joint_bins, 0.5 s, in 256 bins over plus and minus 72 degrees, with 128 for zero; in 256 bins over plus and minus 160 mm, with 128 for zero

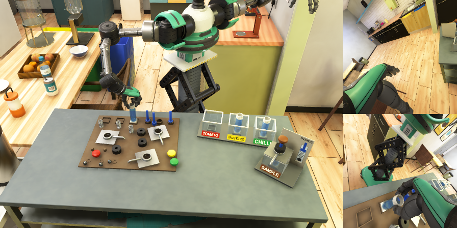R joints 92 136 -104 108 119 -93 -117, 92 -515 119, 0 -1 -100, 7 100 -1, 23, tips 15 27 124, 24 65 125, 6 65 125, -10 40 63, -21 40 57. L joints 109 86 -60 108 92 -100 22, 380 399 465, 0 0 -100, -100 0 0, 96, tips 15 12 123, 21 -106 124, 4 -106 125, -13 -107 122, -28 -104 102. Torso joints 337. Base. Camera 1083 -1080 985, -59 49 -64, 65 76 -1

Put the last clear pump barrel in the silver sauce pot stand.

125 127 146 132 137 118 140 22 128 128 128 127 127 128 128 127 128 128 129 124 127 129 126 128 128 128 128 128 128 128 255 128 128 128 128 128 128 128 128 128 128 128 128 128 128 128 128 128 128 128
